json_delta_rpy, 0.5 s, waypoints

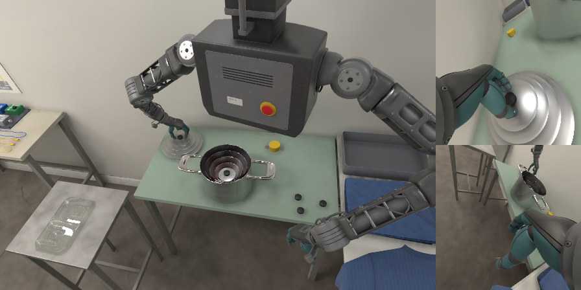R -241 -246 213, -7 -15 -99, 46 87 -17, 79, tips 15 0 124, 21 93 125, 4 94 126, -12 94 122. L 183 570 69, -1 -1 -100, -60 80 0, 48, tips 15 -15 124, 23 -78 125, 6 -78 125, -10 -40 65. Base. Camera -692 -292 1171, 58 40 -71, 47 -87 -11

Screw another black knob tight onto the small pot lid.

{"right": {"position": {"x": 0.1, "y": 0.2, "z": 0.0}, "rotation": {"roll": 0.1, "pitch": 0.4, "yaw": 0.0}, "thumb": {"thumb_x": 0.0, "thumb_y": 0.1, "thumb_z": 0.0}, "index": {"index_x": 0.0, "index_y": -0.3, "index_z": -0.1}, "middle": {"middle_x": -0.1, "middle_y": 0.2, "middle_z": 0.0}, "ring": {"ring_x": 0.0, "ring_y": 0.2, "ring_z": 0.0}}, "left": {"position": {"x": 0.3, "y": -1.3, "z": 0.0}, "rotation": {"roll": 0.9, "pitch": 0.0, "yaw": 71.2}, "grip": 0.49, "thumb": {"thumb_x": 0.1, "thumb_y": -2.1, "thumb_z": 0.0}, "index": {"index_x": 0.0, "index_y": 1.4, "index_z": 0.0}, "middle": {"middle_x": 0.0, "middle_y": 1.4, "middle_z": 0.0}, "ring": {"ring_x": 0.0, "ring_y": -0.1, "ring_z": 0.3}}, "base": {"forward": 0.1, "left": -0.3, "turn_left": 0.0}}
